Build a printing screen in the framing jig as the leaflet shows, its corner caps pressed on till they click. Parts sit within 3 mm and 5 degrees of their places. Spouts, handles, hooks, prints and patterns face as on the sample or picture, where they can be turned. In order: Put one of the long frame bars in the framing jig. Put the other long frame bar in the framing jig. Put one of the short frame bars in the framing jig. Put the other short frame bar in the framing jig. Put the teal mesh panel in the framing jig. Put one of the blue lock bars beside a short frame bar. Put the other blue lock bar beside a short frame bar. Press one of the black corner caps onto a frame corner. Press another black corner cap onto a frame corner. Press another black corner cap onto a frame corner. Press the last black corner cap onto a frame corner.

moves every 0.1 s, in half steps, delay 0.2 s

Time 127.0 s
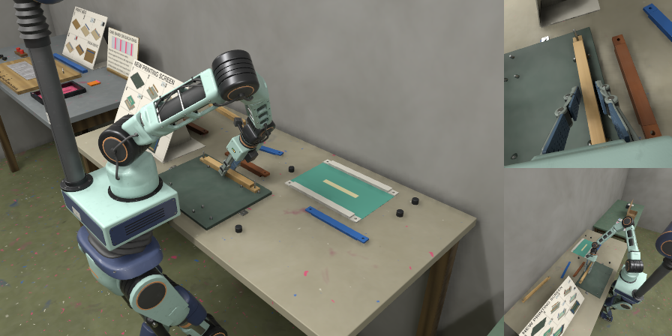C532 R475713593458580542573502568046e490596502

hold
R500486500
R499468502
R500454518
R499448542
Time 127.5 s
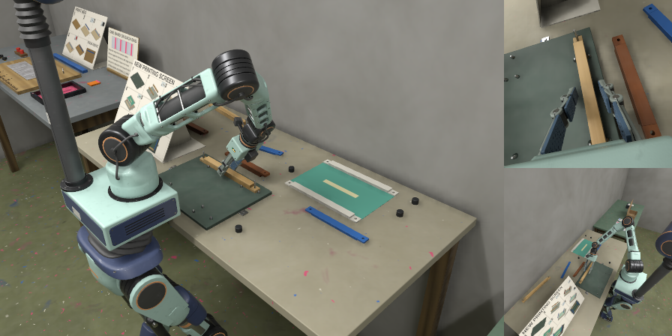C532 R475710593458580542573502568046e488593501

R498458573502502501500
R495472598504502502491
R494488607505504503500
R495496610506504501500
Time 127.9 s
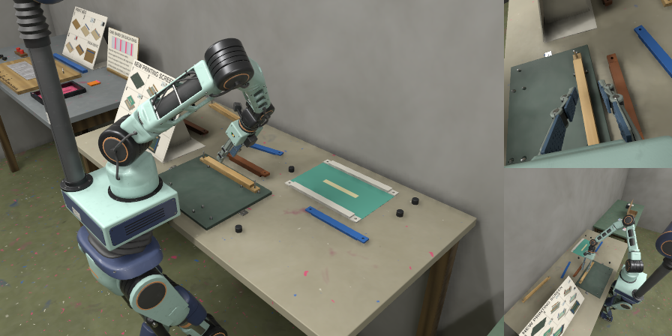C532 R474701605459580543574502567046e488591510

R496500608505504498500
R495502610505504498500
R495504610506504501500
R498504609506506501500
